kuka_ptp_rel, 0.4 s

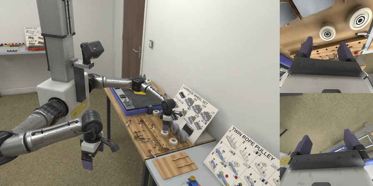R joints 151 73 -131 108 110 -103 31, 407 -449 316, 0 0 -100, 0 -100 0, 94. L joints 88 26 -94 67 91 -85 -131, 655 180 87, 0 -1 -100, 15 -99 1, 74. Torso joints 234. Base. Camera 689 -986 932, -18 87 -46, 97 23 7

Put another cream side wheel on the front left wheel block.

R: PTP_REL {A1 0.02, A2 -0.03, A3 0.00, A4 -0.22, A5 -0.08, A6 -0.09, A7 -0.20}
L: PTP_REL {A1 -0.11, A2 -1.36, A3 0.07, A4 -1.74, A5 -0.25, A6 -0.01, A7 -2.44}
